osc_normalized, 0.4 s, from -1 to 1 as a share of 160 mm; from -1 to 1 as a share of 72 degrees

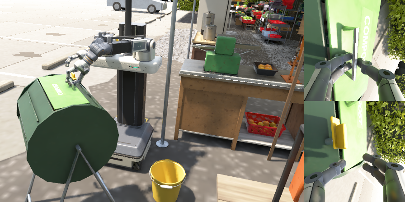R 633 -164 1083, 69 -47 -54, 39 -39 83, 34, tips 0 -26 145, 12 25 146, -12 25 147. L 802 -74 1061, 50 -51 -70, 49 -50 71, 6, tips 0 12 146, 12 -11 147, -12 -11 147. Camera 1960 660 1570, -89 -18 -42, -23 97 6

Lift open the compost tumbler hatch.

[0.000, 0.000, 0.000, 0.000, 0.000, 0.000, 0.47, 0.000, 0.000, 0.000, 0.000, 0.000, 0.000, 0.000, 0.000, 0.000, 0.016, -0.013, 0.065, 0.019, 0.013, 0.000, 0.95, 0.000, -0.004, -0.001, 0.000, 0.003, 0.000, 0.000, 0.003, 0.000]
